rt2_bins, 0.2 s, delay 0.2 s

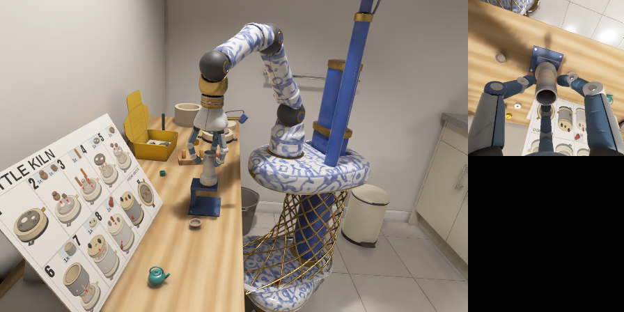R 494 271 1010, 0 1 -100, 60 80 1, 43, tips 0 -30 146, 25 15 147, -26 15 146. Base. Camera 759 1017 1368, -38 -83 -40, -92 38 8

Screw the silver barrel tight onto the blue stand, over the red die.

0 128 128 128 128 128 210 177 128 128 128 128 128 128 128 128 128 128 128 128
